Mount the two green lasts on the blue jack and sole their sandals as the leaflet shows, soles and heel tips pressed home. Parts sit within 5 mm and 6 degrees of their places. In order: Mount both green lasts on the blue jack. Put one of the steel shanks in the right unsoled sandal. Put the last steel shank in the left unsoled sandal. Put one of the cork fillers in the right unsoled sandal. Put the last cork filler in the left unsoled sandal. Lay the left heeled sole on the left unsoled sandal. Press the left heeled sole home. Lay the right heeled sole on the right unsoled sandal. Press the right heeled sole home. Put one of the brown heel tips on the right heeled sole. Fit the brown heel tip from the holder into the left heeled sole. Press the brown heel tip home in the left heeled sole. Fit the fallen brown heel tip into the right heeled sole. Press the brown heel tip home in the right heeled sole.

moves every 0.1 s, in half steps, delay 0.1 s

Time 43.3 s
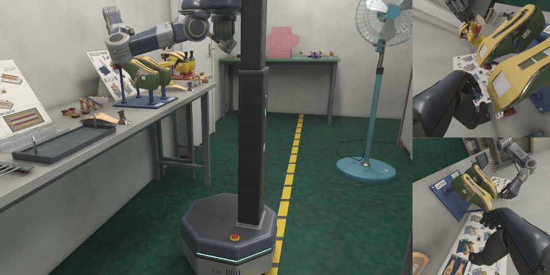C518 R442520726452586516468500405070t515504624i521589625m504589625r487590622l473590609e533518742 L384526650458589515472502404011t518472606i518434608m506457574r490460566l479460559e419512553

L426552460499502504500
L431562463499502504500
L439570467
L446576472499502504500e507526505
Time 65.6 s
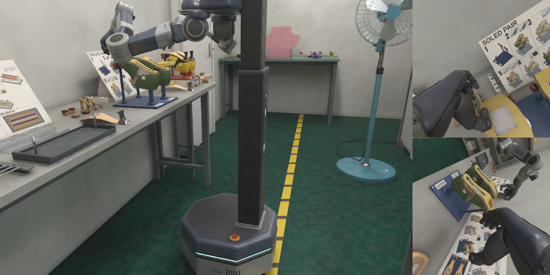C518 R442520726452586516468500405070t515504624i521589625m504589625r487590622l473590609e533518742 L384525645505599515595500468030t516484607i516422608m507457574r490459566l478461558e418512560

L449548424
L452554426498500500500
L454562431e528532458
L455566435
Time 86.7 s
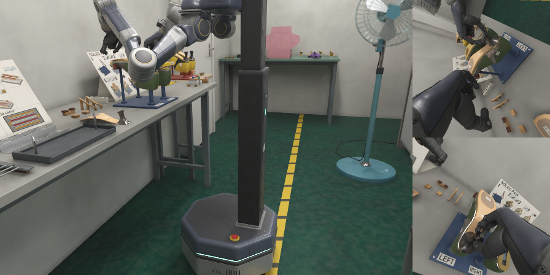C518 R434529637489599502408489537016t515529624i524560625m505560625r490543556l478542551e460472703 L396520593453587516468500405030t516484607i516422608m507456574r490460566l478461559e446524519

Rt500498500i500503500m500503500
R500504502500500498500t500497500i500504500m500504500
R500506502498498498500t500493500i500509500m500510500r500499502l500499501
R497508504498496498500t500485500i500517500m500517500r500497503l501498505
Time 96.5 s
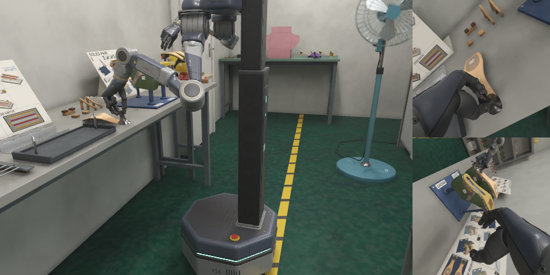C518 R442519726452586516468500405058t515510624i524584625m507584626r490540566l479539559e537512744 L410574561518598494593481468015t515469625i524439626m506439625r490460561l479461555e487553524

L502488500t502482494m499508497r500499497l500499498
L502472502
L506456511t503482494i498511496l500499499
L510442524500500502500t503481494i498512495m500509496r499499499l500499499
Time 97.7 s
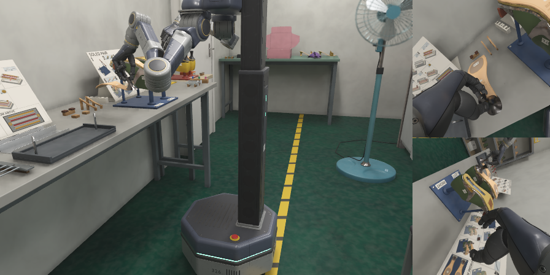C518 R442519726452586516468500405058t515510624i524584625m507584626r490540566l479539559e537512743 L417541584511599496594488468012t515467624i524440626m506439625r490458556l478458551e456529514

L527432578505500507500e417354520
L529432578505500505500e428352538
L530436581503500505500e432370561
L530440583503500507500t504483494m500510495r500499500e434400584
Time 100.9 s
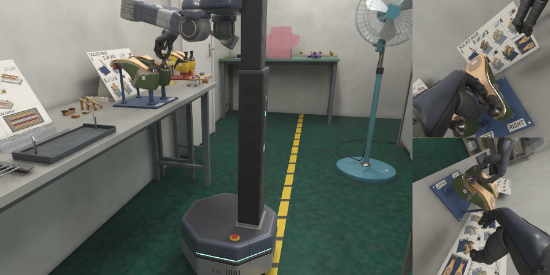C518 R442519726452586516468500405058t515510624i524584625m507584626r490540566l479539559e537512743 L444528669488599508595514472015t516470624i524440626m506439625r490457556l478458551e424474600

L500506498
hold
hold
L503506496500500502500
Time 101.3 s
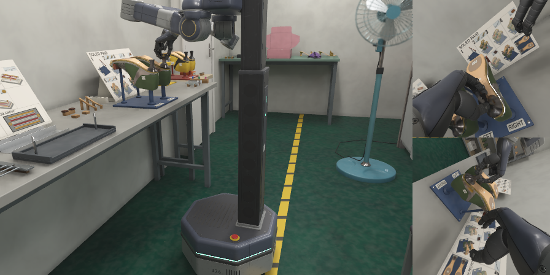C518 R442519726452586516468500405058t515510624i524584625m507584626r490540566l479539559e537512743 L444529669488599508595514472015t516470624i524440626m506439624r490457556l478458551e424475600

L505504495499498504500
L505508495499498506500
L502510498
hold
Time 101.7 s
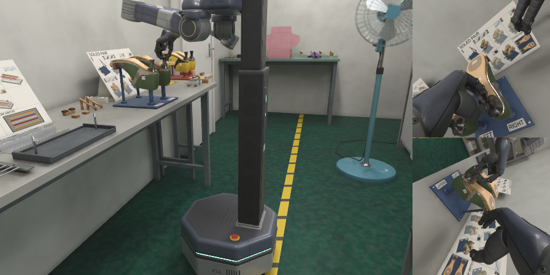C518 R442519726452586516468500405058t515510624i524584625m507584626r490540566l479539559e537512744 L445530669486599507595516473015t516470624i524440626m506440624r490457556l478458551e424475602

Lm499507497
L499504496
hold
Lt503482495i498511496m500506498
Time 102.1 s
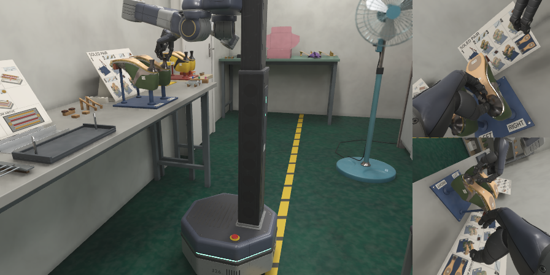C518 R442519726452586516468500405058t515510624i524584625m507584626r490540566l479539559e537512744 L445530669485599507595516473015t516470624i524440626m505440624r490457556l478458551e425475602

L498506498t501492498i499505498m500503499
Lt500501500i500499500m500499500
L499508496t500502500i500498500m500498500
Lt500503500i500497500m500497500
L498502498498500498500t500504500i500496500m500496500
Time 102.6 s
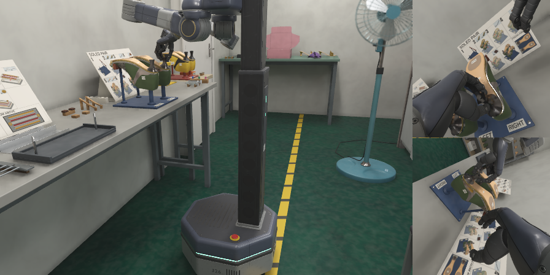C518 R442519726452586516468500405058t515510624i524584625m507584626r490540566l479539559e537512744 L445531669485599507595516473019t515472625i524439626m505438624r490457556l478458551e424475602

L498500500497502495500t500509500i500488500m500489501r500502503l500501503e499498496
R503498496 L498502500495504493500t500515500i500481500m501482501r500503504e497496491
L496504499495504493500t500513500i500483500m501484501r500503504l501502506
L494504499497502493500r500501505
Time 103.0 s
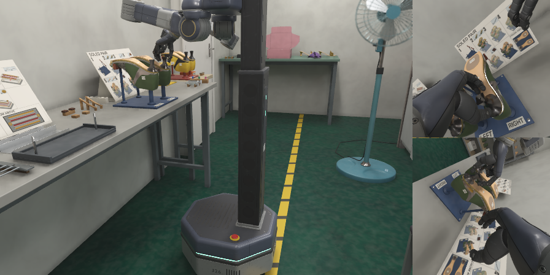C518 R442519726452586516468500405058t515510624i524584625m507584626r490540566l479539559e537512744 L444532669489599504595512471046t515484625i524423626m506423626r490460560l478459554e424475601

L494504501497502493500m500496500r500500504l500500503
L496504499495502493500r500499503l500500502
L496504499495502493500r500500502l500500502
L498508500r500500502
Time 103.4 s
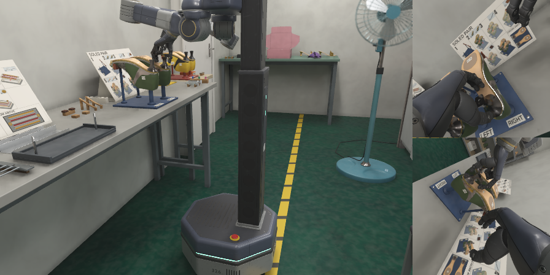C518 R442519726452586516468500405058t515510624i524584625m507584626r490540566l479539559e537512744 L443533670494600501595506469058t515490625i524417626m506417626r490460564l478460558e423476600

L500512498500502500500
L503518496
L503524496
L501528496i500499500
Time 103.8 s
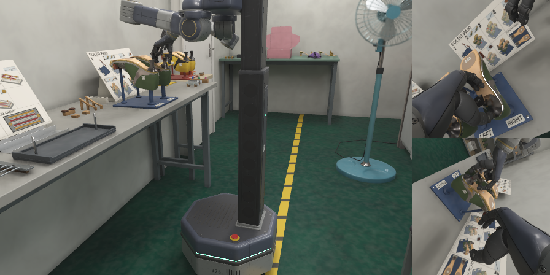C518 R442519726452586516468500405058t515510624i524584625m507584626r490540566l479539559e537512743 L443534670494600502595507468057t515490625i524418625m506417625r490460566l478461559e423477599

L499532496
L499536496i500496501
L497540495i501494501m501497501
L497540495i501492501m501496501
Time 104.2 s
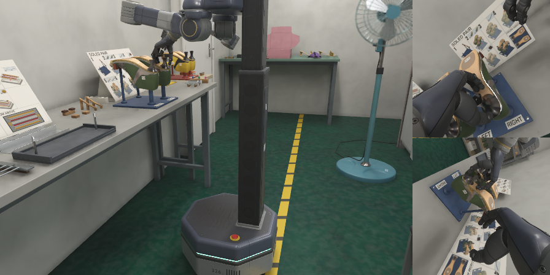C518 R442519726452586516468500405058t515510624i524584625m507584626r490540566l479539559e537512744 L443535670491600503594509468054t515490625i523422624m506420624r490460566l478461559e423478600

Li502491502m501495502
Li502490502m501494502
Li502489502
L494536497i502488502
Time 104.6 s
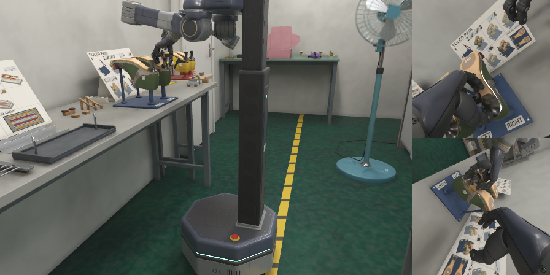C518 R443519726452586516468500405058t515510624i524584625m507584626r490540566l479539559e537512743 L443536670490599504594511468054t515490625i523421624m506419624r490460566l478461559e423479601

L494522497i502487502m501494503e495504493
L492504497i502487501m501493502e497496491
L490486498i502487500e498492489
L490468498m501495501e498486487
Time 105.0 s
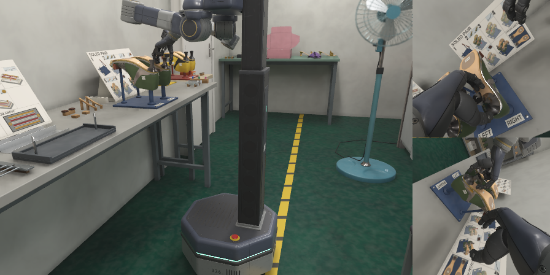C518 R442519726452586516468500405058t515510624i524584625m507584626r490540566l479539559e537512743 L444535670493600502594507468057t515490625i524419626m507416626r490460566l478461559e423477600

L489454492i501491499m500499500e499478484
L490444486i500503500m500503499e498474477
L480442476i499508500m499504499e494476464
L463446469i499508500e491480450
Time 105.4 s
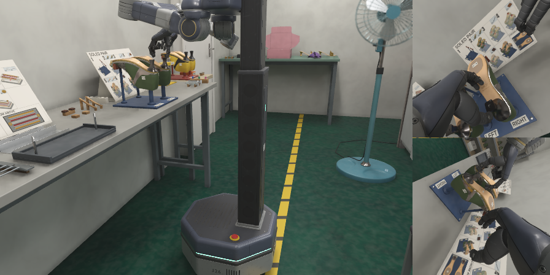C518 R442519726452586516468500405058t515510624i524584625m507584626r490540566l479539559e537512744 L440525669495600501595505468062t515490625i525410626m507414626r490460566l478461559e423473597

L440456459500500498500e486486428
L426466450e485496416
L417480444i500501500e487504412
L415492440e492510411
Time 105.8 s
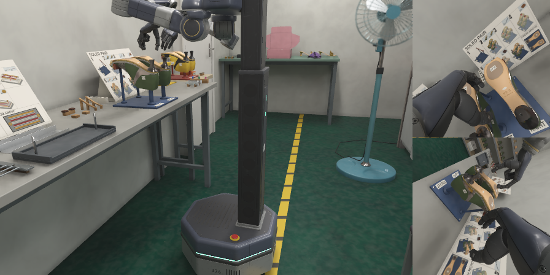C518 R442519726452586516468500405058t515510624i524584625m507584626r490540566l479539559e537512743 L426516660496600501595504468059t515490625i524416626m506416626r490460566l478461559e420470582

L413500440500500500500
L413506440
L411512439500500500500
L411516439e507526430
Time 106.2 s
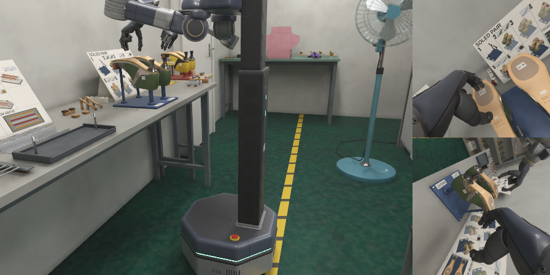C518 R442519726452586516468500405058t515510624i524584625m507584626r490540566l479539559e537512743 L407516647496600501595504468058t515490625i524416626m506416626r490460566l478461559e419474563

L413520442500500498500e509524437
L415524442e510528445
L415528440e511530451
L415530440
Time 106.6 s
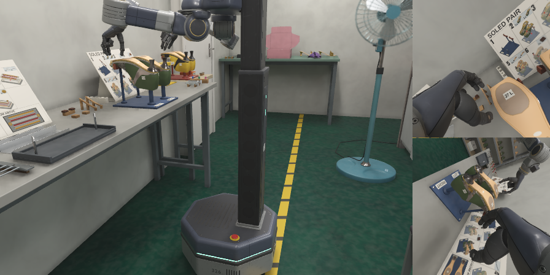C518 R442519726452586516468500405058t515510624i524584625m507584626r490540566l479539559e537512743 L388521635498600501595502468058t515490625i524416626m506416626r490460566l478461559e421480548

L417534442
L417538444500498500500
L419542445e506532481
L422546447500500500500e505532485
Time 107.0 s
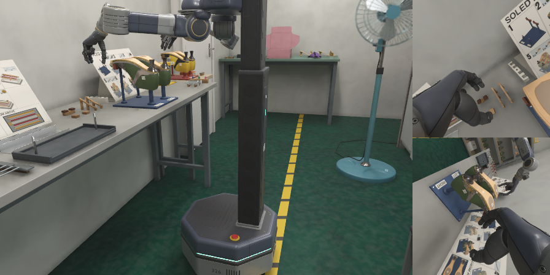C518 R442519726452586516468500405058t515510624i524584625m507584626r490540566l479539559e537512743 L369529622498600500595502468058t515490625i524417626m506416626r490460566l478461559e423487540

L424550448e501536492
L426554448500500500500e501536496
L430560451e497538506
L433566455e494540513
